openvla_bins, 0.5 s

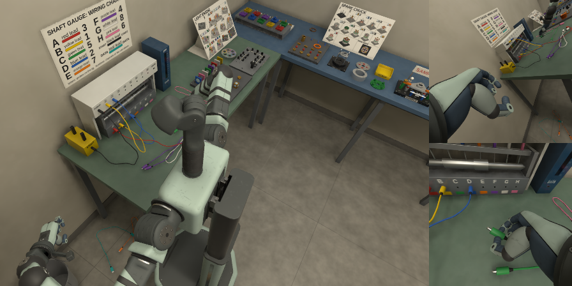R -272 -125 1577, -51 79 33, -41 -56 72, 2, tips 14 28 90, 15 48 91, 6 37 53, -9 36 47. L -521 305 987, 5 26 97, 31 91 -26, 14, tips 14 -21 90, 14 -58 92, 5 -37 62, -8 -34 56. Base. Camera 2106, 8 -61 -79

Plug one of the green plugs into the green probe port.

120 120 112 84 172 166 0 128 128 128 128 128 128 128 128 128 128 128 128 128 128 128 128 128 128 42 128 128 128 128 128 128 128 128 128 128 128 128 128 128 128
